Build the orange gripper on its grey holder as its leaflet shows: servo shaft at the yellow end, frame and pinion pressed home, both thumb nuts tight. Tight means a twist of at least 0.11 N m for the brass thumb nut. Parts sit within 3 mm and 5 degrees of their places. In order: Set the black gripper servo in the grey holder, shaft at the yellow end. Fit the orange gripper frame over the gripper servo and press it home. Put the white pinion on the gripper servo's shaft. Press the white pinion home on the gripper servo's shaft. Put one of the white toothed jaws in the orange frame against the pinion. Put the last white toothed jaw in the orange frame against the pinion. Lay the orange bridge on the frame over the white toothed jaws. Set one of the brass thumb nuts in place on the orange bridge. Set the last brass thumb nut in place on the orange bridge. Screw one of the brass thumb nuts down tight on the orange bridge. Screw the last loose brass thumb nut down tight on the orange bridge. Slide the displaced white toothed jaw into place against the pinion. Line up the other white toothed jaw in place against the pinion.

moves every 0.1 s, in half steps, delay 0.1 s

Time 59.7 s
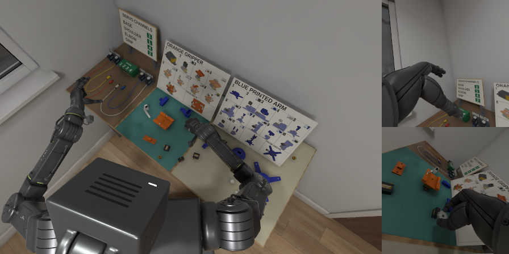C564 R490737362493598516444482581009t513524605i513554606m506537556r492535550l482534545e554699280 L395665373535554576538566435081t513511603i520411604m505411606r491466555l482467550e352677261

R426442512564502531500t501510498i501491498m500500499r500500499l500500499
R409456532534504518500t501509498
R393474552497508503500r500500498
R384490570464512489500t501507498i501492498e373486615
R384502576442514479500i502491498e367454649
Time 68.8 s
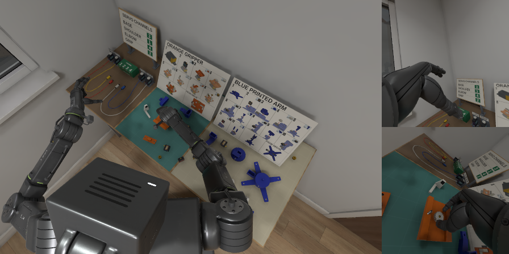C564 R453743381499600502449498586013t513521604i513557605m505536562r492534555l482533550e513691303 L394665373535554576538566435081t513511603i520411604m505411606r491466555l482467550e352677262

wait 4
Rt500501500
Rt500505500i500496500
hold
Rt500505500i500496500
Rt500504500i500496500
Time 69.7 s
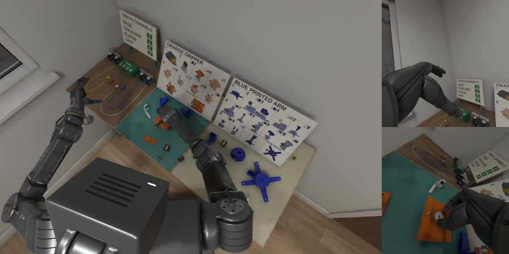C564 R453743381499600502449498586008t513525604i513554605m505536562r492534555l482533550e513691303 L394665373535554576538566435081t513511603i520411604m505411606r491466555l482467550e352677262

Rt499504500i500496500
Rt499504500i500495500
Rt500501500i500499500
Rt501506498i501494498m500500499r500500499l501500499
Rt500501500i500499500m500501500r499500500l501500500
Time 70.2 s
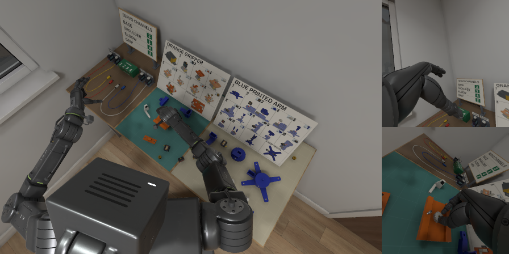C564 R453743381499600502449498586001t512530604i513549605m505536563r492534555l482533550e513691303 L394665373535554576538566435081t513511603i520411604m505411606r491466555l482467550e352677262

Rt500504499i500496499m500500499
Rt500507498i501494498m500500498r500500498l500500498
Rt501510496i502490496m500500497
Rt500497501i500503501m500500501r500500501l500500501
Rt500499500i500501500m500500501r500500501l500500501
Rm500500499r500500499l500500499
Rt500504499i500496499
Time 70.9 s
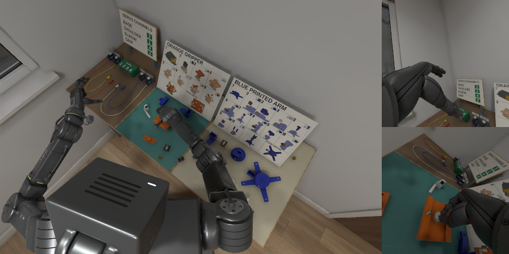C564 R453743381499600502449498586000t513534603i514545604m505537560r492534554l482533548e513691303 L394665373535554576538566435081t513511603i520411604m505411606r491466555l482467550e352677262

Rt501508497i501493497m500500497r500500498
Rt501508497i501492497m500500497r500500498l501501498
Rt500502499i500498499r500500498
Rt500499500i500501500m500500497r500500498l501501498
Rr500501498l500500498
Rm500500499r500501499l500500499
Rt501504499i501496499m500500501
Rt501509497i501492497m500500499r500501499
Rl500501499
Rt500504499i500497499m500500498r500500498l500500498
Rt501499501i500501501r499501499l500501499
Rt501499500m500500501r499500500l500500501
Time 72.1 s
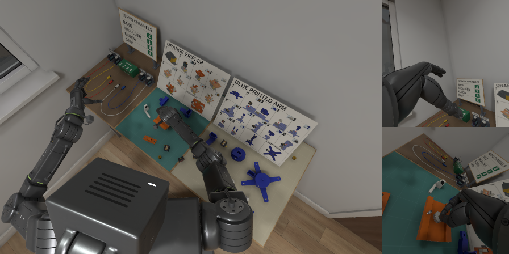C564 R453743381499600502449498586000t512535603i514545604m505537554r492535548l482534544e513691303 L394665373535554576538566435081t513511603i520411604m505411606r491466555l482467550e352677262

Rt501500500r500500501
Rt500497501i500502501m500500505r500499505l500499504
hold
hold
Rm500500504r500500502l500500501
Rr500500502l500500501
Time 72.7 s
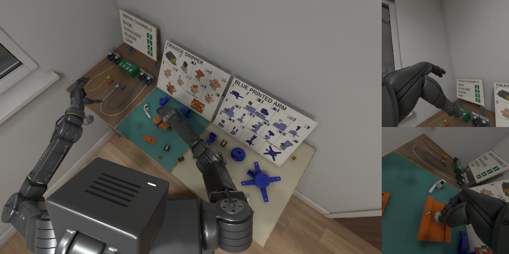C564 R453743381499600502449498586000t513532604i514547606m505537559r491534553l482534548e513691303 L394665373535554576538566435081t513511603i520411604m505411606r491466555l482467550e352677262

Rl500500501
hold
Rr500499501l501500501
hold
hold
Rl500499501
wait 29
R502502499
R502506499
R501508498
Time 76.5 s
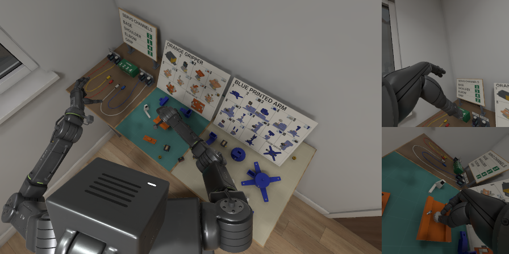C564 R453743381499600502449498586000t513531604i514547606m505537562r492533556l482533550e513691303 L394665373535554576538566435081t513511603i520411604m505411606r491466555l482467550e352677262

R501510498
R501510496
R503514497i499500500
R503518497
R503522497
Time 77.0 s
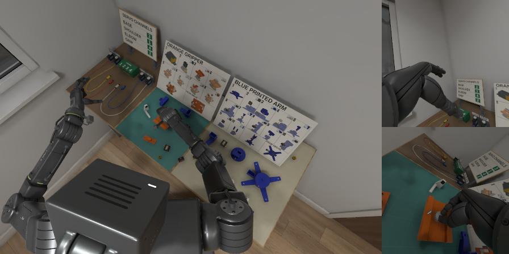C564 R453744381499600502449497586000t512531604i514547605m505537562r492533556l482533550e512691303 L395664373535554576538566435081t513511603i520411604m505411606r491466555l482467550e352677262

R503526497
R502500501500500500500t501501500
R502500499
Ri499501500
Ri500501500
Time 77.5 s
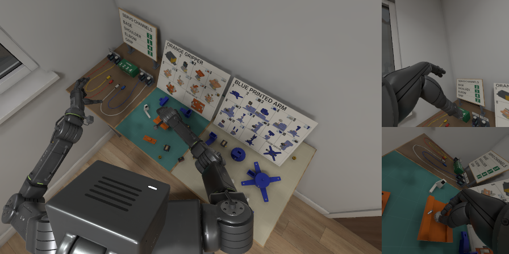C564 R452744381499600502449497586000t512531604i513547605m505537562r492533556l482533550e512691303 L395665373535554576538566435081t513511603i520411604m505411606r491466555l482467550e352678262

Rt501502500
hold
hold
Rt502502500
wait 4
Rt502502499
hold
hold
Rt501501499
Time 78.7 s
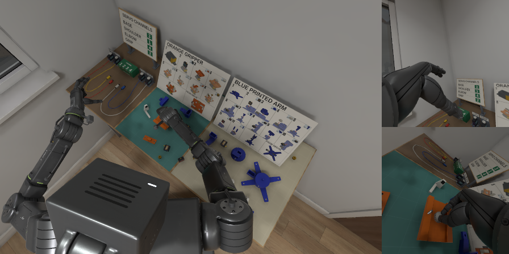C564 R452744381499600502449497586000t513532604i513548605m505537562r492533556l482533550e513691303 L394665373535554576538566435081t513511603i520411604m505411606r491466555l482467550e352677262

hold
Rt501500500
Ri500499500
Rt499499500i500498499
Rt500504499i501494498m500500499r500500499l500500499
Rt500508497i502489496m500500497r500500497l501500498
R503494497t501510496i502489496
R503476497t499497501i499504501m500500501r500500501l500500501
R503452497r500500502
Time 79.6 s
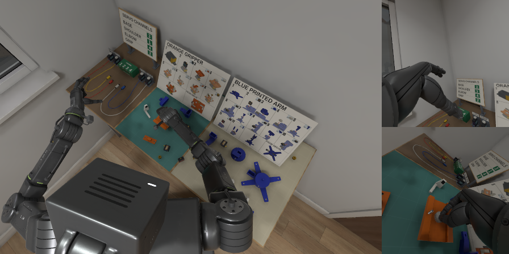C564 R453744381499600502449498586000t513535603i514543604m505537560r492533553l482533549e513691303 L394665373535554576538566435081t513511603i520411604m505411606r491466555l482467550e352677262

R505446497499502502500
hold
hold
R502492499500500500500
hold
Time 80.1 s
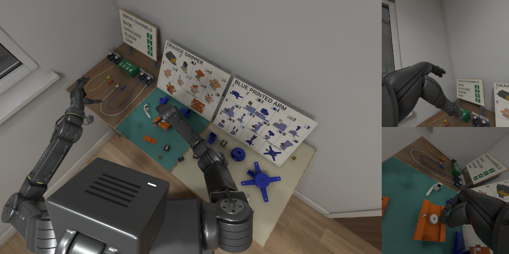C564 R453737381498600502450497586000t513531604i513547605m505537562r492533555l482533550e515691303 L395664373535554576538566435081t513511603i520411604m505411606r491466555l482467550e352677262

hold
hold
R501478498
R502456499502500501500
R520430497507504504500
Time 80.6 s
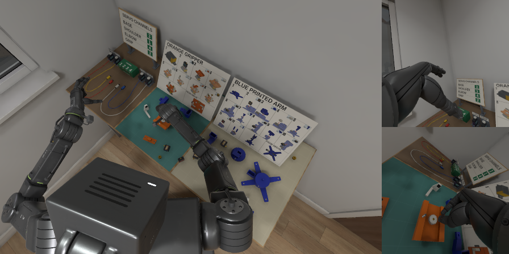C564 R453736381498600502449497586000t513531604i513547605m505537562r492533555l482533550e515691303 L394665373535554576538566435081t513511603i520411604m505411606r491466555l482467550e352677262

R543414496513510506500
R575406493521518512500
R598404491528522519500e599522467
R614404488531526522500e609522457
R620404487533528524500
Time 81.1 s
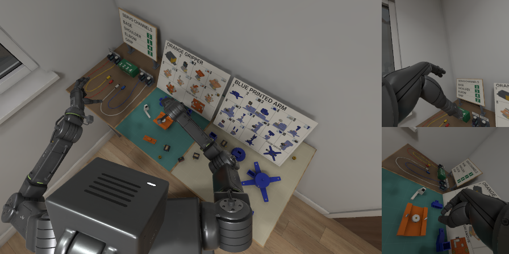C564 R464719381492599515458483589000t513531604i513547605m505537562r492533555l482533550e526694301 L394665373535554576538566435081t513511603i520411604m505411606r491466555l482467550e352677262

R623404486534530527500
R623404486533530529500
R625404486533528530500
R624406488530528532500
R624406488530526532500
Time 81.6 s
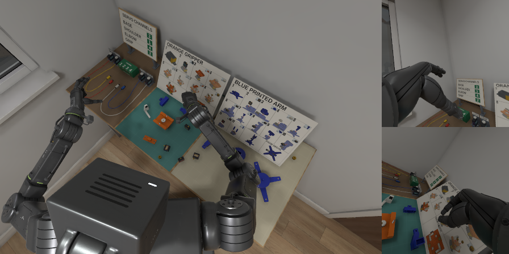C564 R487699380479590539482458589000t513531604i513547605m505537562r492533555l482533550e545697290 L394665373535554576538566435081t513511603i520411604m505411606r491466555l482467550e352677261

R624406488530526534500
R624406488531526536500
R624406488531524538500
R624408490529522538500
R620410489527522537500
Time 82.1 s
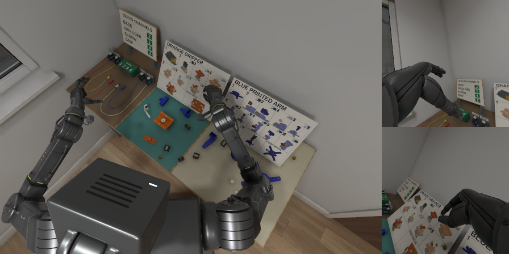C564 R511680379467573559509440579000t513531604i513547605m505537562r492533555l482533550e556698278 L395664373535554576538566435081t513511603i520411604m505411606r491466555l482467550e352677262

R607418490525518534500
R592430492521516529500
R569448493516512523500
R549464496512508516500
R528478496
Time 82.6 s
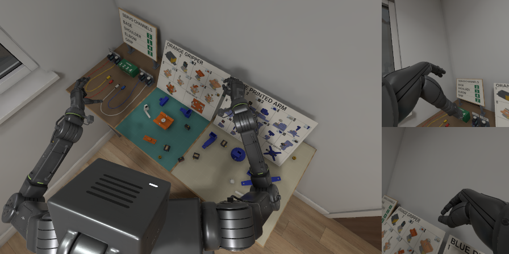C564 R529666379460556572531434568000t513531604i513547605m505537562r492533555l482533550e561698272 L395664373535554576538566435081t513511603i520411604m505411606r491466555l482467550e352677262

hold
R505494497501502502500
hold
hold
hold
